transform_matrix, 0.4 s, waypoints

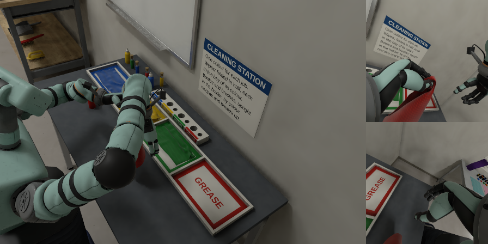R 451 -224 347, 20 18 -96, -32 -92 -24, 43, tips 12 11 105, 18 68 106, 4 67 106. L 461 -58 365, 4 -98 -17, -100 -4 -1, 0, tips 13 -39 103, 18 -45 106, 3 -38 103. Base. Camera 104 -780 1066, 47 56 -68, 80 -59 7
right matrix: 0.925 -0.324 0.199 0.451 -0.360 -0.915 0.180 -0.224 0.124 -0.238 -0.963 0.347; gripper: 0.043; thumb: 0.012 0.011 0.105; index: 0.018 0.068 0.106; middle: 0.004 0.067 0.106
left matrix: -0.001 -0.999 0.039 0.461 -0.174 -0.039 -0.984 -0.058 0.985 -0.007 -0.174 0.365; gripper: 0.000; thumb: 0.013 -0.039 0.103; index: 0.018 -0.045 0.106; middle: 0.003 -0.038 0.103
base: 0.000 0.000 0.000

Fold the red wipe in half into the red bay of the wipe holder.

right matrix: 0.987 -0.044 0.156 0.449 -0.071 -0.982 0.177 -0.229 0.145 -0.186 -0.972 0.331; thumb: 0.013 0.012 0.105; middle: 0.004 0.068 0.106
left matrix: -0.001 -0.999 0.040 0.461 -0.174 -0.039 -0.984 -0.058 0.985 -0.007 -0.174 0.366; thumb: 0.018 -0.071 0.082; index: 0.015 -0.018 0.091; middle: 0.005 -0.031 0.098
